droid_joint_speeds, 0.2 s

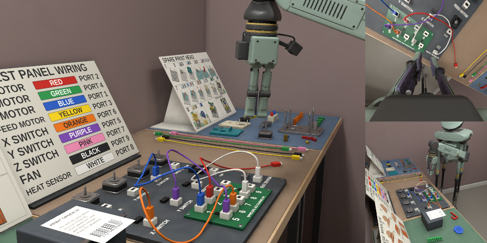R joints -53 110 68 89 -112 -107 -35, 726 27 1046, 4 -5 -100, -15 -99 5, 20. Torso joints 600. Base. Camera 1065 800 1199, -23 -95 -22, -97 23 0

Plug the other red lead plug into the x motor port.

[0.11, 0.06, 0.09, 0.41, -0.63, 0.11, -1.58, 0.83, 0.001, 0.000, 0.000, 0.00]
